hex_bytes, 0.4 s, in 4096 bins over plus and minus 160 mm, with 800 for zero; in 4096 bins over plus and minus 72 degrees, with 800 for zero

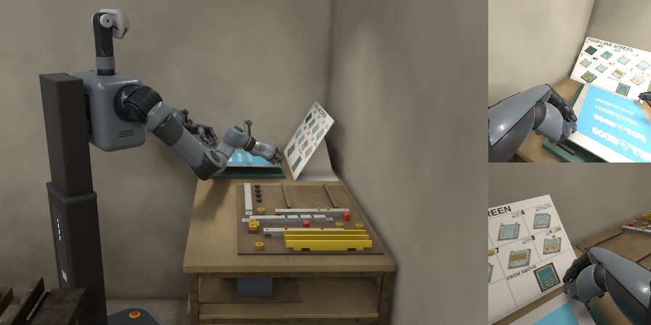R 148 631 1993, 48 64 60, 78 0 -63, 0, tips 17 42 123, 24 56 124, 6 56 124, -14 43 56. L -144 634 2219, 51 64 -57, -75 0 -66, 0, tips 16 -39 122, 24 -52 124, 6 -55 124, -14 -43 56. Base. Camera 1597, 0 31 95, 100 -1 0

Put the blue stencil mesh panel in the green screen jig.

7AE805839800800800FFF8008008008008008008008008008008008007B07F7843800800800FFF800800800800800800800800800800800800800800800
